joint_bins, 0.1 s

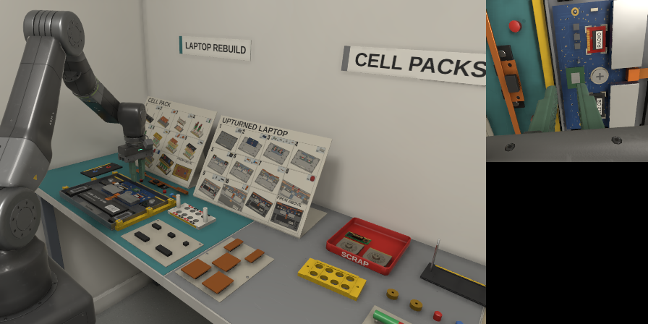R joints -35 48 77 0 55 -55, 549 266 57, 0 0 -100, -100 0 0, 22. Torso joints 445. Base. Camera -93 -727 553, 73 59 -35, 64 -77 3

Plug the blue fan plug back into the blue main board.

136 128 128 128 128 120 50 128 128 128 128
